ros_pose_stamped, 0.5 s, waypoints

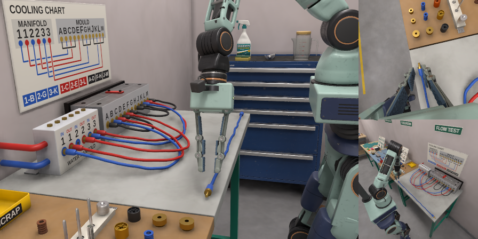R 336 349 78, -2 34 -94, 100 5 -1, 24. Base. Camera 185 1081 398, 28 -92 -28, -96 -28 -3
pose: {position: {x: 0.3362, y: 0.3489, z: 0.0777}, orientation: {x: -0.680, y: -0.712, z: -0.118, w: 0.128}}
gripper: {position: 0.0238}
base: {forward: 0.0000, left: 0.0000, turn_left: 0.000}

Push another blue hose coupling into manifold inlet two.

pose: {position: {x: 0.3379, y: 0.3390, z: 0.0296}, orientation: {x: -0.694, y: -0.700, z: -0.119, w: 0.122}}
